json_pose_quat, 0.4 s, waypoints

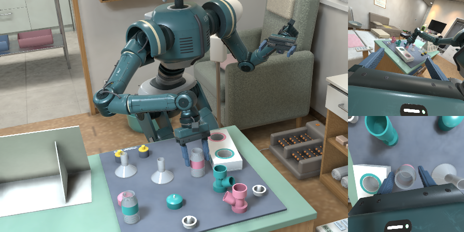R 484 -368 848, 29 -9 -95, -31 -95 0, 63. L 369 212 1052, 30 -95 -7, -95 -31 9, 110. Base. Camera 1396 -1237 1673, -68 58 -46, 67 74 -6
{"right": {"position": [0.484, -0.368, 0.848], "rotation": [0.023, 0.976, -0.154, 0.151], "gripper": 0.063}, "left": {"position": [0.369, 0.212, 1.052], "rotation": [0.426, 0.609, -0.405, 0.533], "gripper": 0.110}, "base": [0.000, 0.000, 0.000]}

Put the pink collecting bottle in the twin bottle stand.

{"right": {"position": [0.484, -0.367, 0.843], "rotation": [0.022, 0.976, -0.154, 0.152]}}
